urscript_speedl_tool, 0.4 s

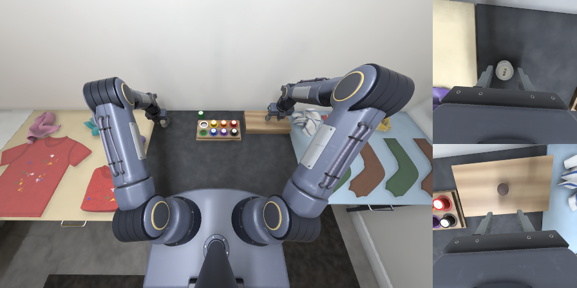R 315 623 519, 0 98 21, 100 0 -1, 53. L -333 714 568, 1 98 21, 100 0 -1, 52. Base. Head 0 60. Camera 1551, 0 87 50, 100 0 0

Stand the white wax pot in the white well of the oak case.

speedl(in_tool([0.000, 0.000, 0.000, 0.00, 0.00, 0.00]), a=5) # right
rq_move(132) # right
speedl(in_tool([0.002, 0.000, -0.001, 0.00, 0.01, 0.00]), a=5) # left
rq_move(153) # left
set_base([0.000, 0.000, 0.000])
set_head([0.00, 0.00])
